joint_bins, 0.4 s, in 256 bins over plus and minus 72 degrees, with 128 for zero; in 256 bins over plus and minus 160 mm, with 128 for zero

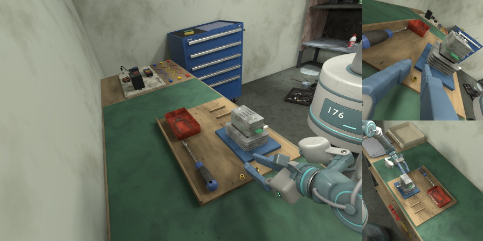R joints -22 63 91 -58 77 -38, 561 -10 890, -3 -91 -42, -97 -7 23, 26. Torso joints 243. Base. Camera 863 238 1317, -29 -77 -57, -87 46 -16

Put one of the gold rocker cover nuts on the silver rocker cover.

128 128 128 128 128 128 75 128 128 128 128
